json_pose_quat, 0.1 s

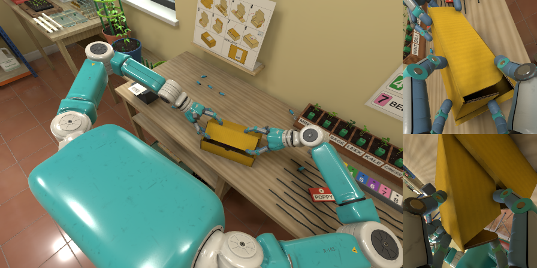R 465 -144 128, -8 77 -63, -99 -15 -6, 87, tips 0 -49 123, 50 0 124, 0 51 123, -51 0 123. L 427 22 128, 26 -73 -63, -95 -29 -6, 87, tips 0 52 123, 49 0 123, 0 -49 123, -50 0 123. Base. Camera -19 -229 733, 51 34 -79, 59 -81 3
{"right": {"position": [0.465, -0.144, 0.128], "rotation": [0.300, -0.694, 0.579, 0.305], "gripper": 0.087, "thumb": [0.000, -0.049, 0.123], "index": [0.050, 0.000, 0.124], "middle": [0.000, 0.051, 0.123], "ring": [-0.051, 0.000, 0.123]}, "left": {"position": [0.427, 0.022, 0.128], "rotation": [0.234, 0.719, -0.546, 0.360], "gripper": 0.087, "thumb": [0.000, 0.052, 0.123], "index": [0.049, 0.000, 0.123], "middle": [0.000, -0.049, 0.123], "ring": [-0.050, 0.000, 0.123]}, "base": [0.000, 0.000, 0.000]}

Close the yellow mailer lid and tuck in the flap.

{"right": {"position": [0.469, -0.146, 0.119], "rotation": [0.289, -0.688, 0.570, 0.343], "gripper": 0.088, "thumb": [0.000, -0.050, 0.123], "index": [0.050, 0.000, 0.123], "middle": [0.000, 0.052, 0.123], "ring": [-0.050, 0.000, 0.123]}, "left": {"position": [0.431, 0.025, 0.120], "rotation": [0.272, 0.711, -0.539, 0.359], "gripper": 0.086, "thumb": [0.000, 0.050, 0.123], "index": [0.050, 0.000, 0.123]}}
